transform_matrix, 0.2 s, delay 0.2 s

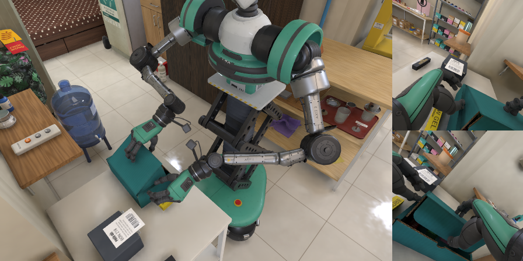R 504 -49 111, 34 -12 -93, 94 -3 35, 58, tips 14 9 124, 24 82 125, 6 82 125, -10 42 60, -22 40 55. L 546 81 89, 43 -76 -49, -87 -49 0, 30, tips 14 -25 124, 24 -70 125, 6 -69 126, -10 -40 66, -21 -39 60. Base. Camera 755 507 811, -48 -51 -71, -71 70 -2
right matrix: 0.075 0.937 0.343 0.504 0.992 -0.034 -0.122 -0.049 -0.102 0.349 -0.932 0.111; gripper: 0.058; thumb: 0.014 0.009 0.124; index: 0.024 0.082 0.125; middle: 0.006 0.082 0.125; ring: -0.010 0.042 0.060; little: -0.022 0.040 0.055
left matrix: 0.239 -0.871 0.430 0.546 -0.422 -0.492 -0.762 0.081 0.874 0.000 -0.485 0.089; gripper: 0.030; thumb: 0.014 -0.025 0.124; index: 0.024 -0.070 0.125; middle: 0.006 -0.069 0.126; ring: -0.010 -0.040 0.066; little: -0.021 -0.039 0.060
base: 0.000 0.000 0.000

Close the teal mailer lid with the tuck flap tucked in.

right matrix: 0.075 0.939 0.337 0.505 0.992 -0.035 -0.124 -0.050 -0.104 0.343 -0.933 0.109; gripper: 0.045; thumb: 0.015 0.012 0.124; index: 0.023 0.081 0.125; ring: -0.010 0.041 0.062
left matrix: 0.237 -0.871 0.431 0.548 -0.423 -0.492 -0.761 0.081 0.874 -0.002 -0.485 0.088; gripper: 0.037; thumb: 0.001 -0.018 0.123; index: 0.024 -0.070 0.126; middle: 0.006 -0.070 0.126
